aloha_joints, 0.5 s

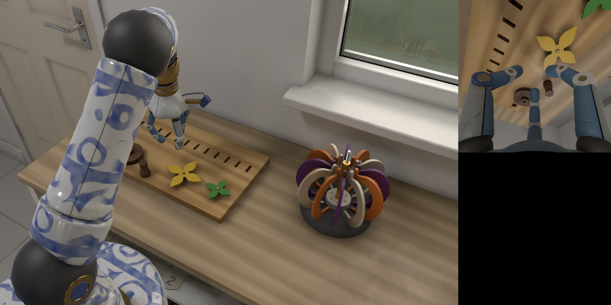R joints 5 40 36 95 -28 53 -140, 531 168 117, 2 1 -100, -100 0 -2, 42, tips 0 -29 147, 25 14 147, -25 15 147. Torso joints 572. Base. Camera -85 -388 816, 62 39 -68, 52 -86 -2
[0.096, 0.700, 0.622, 1.650, -0.489, 0.932, -2.435, 0.29, 0.000, -0.029, 0.147, 0.025, 0.014, 0.147, -0.025, 0.015, 0.147, 0.572, 0.000, 0.000, 0.000]

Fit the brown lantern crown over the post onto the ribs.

[-0.176, 0.807, 0.621, 1.542, -0.549, 0.958, -2.285, 0.29, 0.000, -0.029, 0.146, 0.025, 0.014, 0.147, -0.024, 0.015, 0.147, 0.572, 0.000, 0.000, 0.000]
